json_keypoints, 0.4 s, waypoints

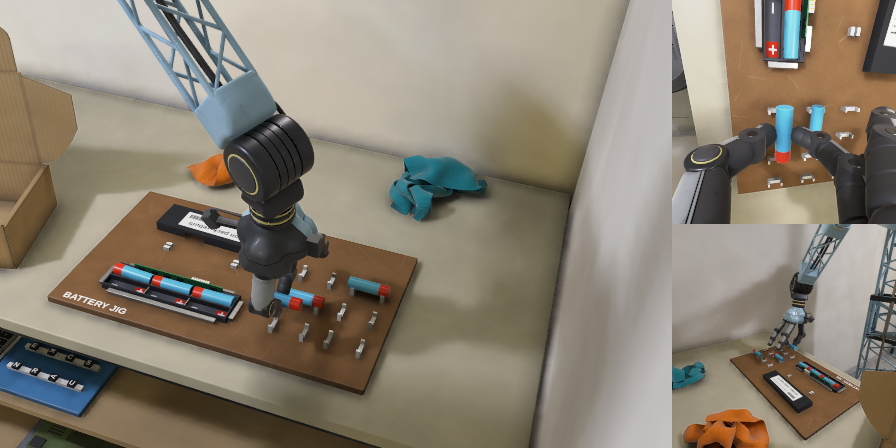R 508 -275 87, 20 1 -98, 97 -12 20, 14, tips 0 -20 176, 30 103 174, 0 17 178, -30 102 173. Camera -275 -498 839, 78 14 -61, 21 -98 4
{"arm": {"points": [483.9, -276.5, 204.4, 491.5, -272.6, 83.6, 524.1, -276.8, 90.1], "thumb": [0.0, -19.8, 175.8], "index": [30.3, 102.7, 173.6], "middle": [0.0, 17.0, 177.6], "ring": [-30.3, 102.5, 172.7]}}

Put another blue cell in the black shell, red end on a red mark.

{"arm": {"points": [488.2, -154.0, 210.2, 507.5, -162.2, 91.7, 526.8, -164.0, 96.6], "thumb": [0.0, -11.3, 173.0], "index": [30.3, 108.2, 169.7], "middle": [0.0, 5.0, 172.7], "ring": [-30.3, 97.5, 175.7]}}
